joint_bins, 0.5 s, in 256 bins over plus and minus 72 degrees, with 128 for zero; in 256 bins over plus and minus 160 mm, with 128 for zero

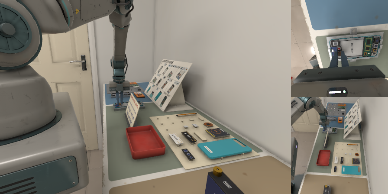R joints -32 62 28 85 -38 42 1, 434 448 39, 0 1 -100, 97 -25 0, 10. Torso joints 600. Base. Camera 148 -350 323, 48 83 -29, 87 -49 1

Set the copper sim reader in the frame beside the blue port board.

128 129 127 127 128 127 128 21 128 128 128 128
